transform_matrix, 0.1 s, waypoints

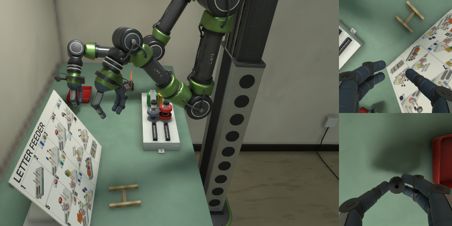R 590 -39 63, 1 0 -100, -6 -100 0, 19, tips 0 -18 145, 12 18 147, -12 18 147. L 401 318 258, 0 0 -100, 75 67 0, 34, tips 0 26 146, 12 -25 146, -12 -25 147. Base. Camera 315 1087 773, -12 -82 -55, -99 8 9
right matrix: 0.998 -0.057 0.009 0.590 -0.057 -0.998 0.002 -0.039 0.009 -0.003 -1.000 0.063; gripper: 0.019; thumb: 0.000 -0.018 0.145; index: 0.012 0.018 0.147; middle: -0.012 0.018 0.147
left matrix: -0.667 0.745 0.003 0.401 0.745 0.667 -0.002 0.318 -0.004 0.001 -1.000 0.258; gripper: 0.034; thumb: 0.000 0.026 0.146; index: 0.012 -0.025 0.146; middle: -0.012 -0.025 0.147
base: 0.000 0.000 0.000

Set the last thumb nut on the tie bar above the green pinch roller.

right matrix: 0.998 -0.059 0.000 0.548 -0.059 -0.998 0.001 -0.042 0.000 -0.001 -1.000 0.079; gripper: 0.005; thumb: 0.000 -0.008 0.142; index: 0.012 0.011 0.144; middle: -0.012 0.010 0.144
left matrix: -0.667 0.745 0.003 0.401 0.745 0.667 -0.002 0.318 -0.003 0.001 -1.000 0.257; gripper: 0.035; index: 0.012 -0.026 0.146; middle: -0.012 -0.026 0.147
